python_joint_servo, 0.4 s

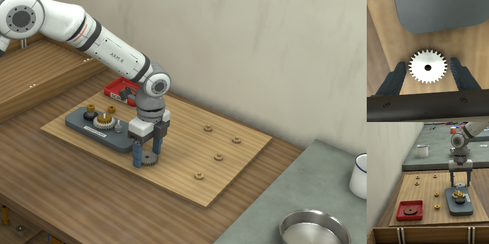R joints 30 39 91 0 50 62, 571 -289 26, 0 1 -100, 100 -3 0, 68. Torso joints 480. Base. Camera -466 -998 948, 72 43 -54, 55 -83 9
arm.servo_j([0.516, 0.677, 1.592, 0.006, 0.877, 1.083])
arm.gripper.move(0.068)
torso.move(0.480)
base.move(0.000, 0.000, 0.000)

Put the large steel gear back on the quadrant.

arm.servo_j([0.516, 0.677, 1.590, 0.005, 0.879, 1.083])
arm.gripper.move(0.046)
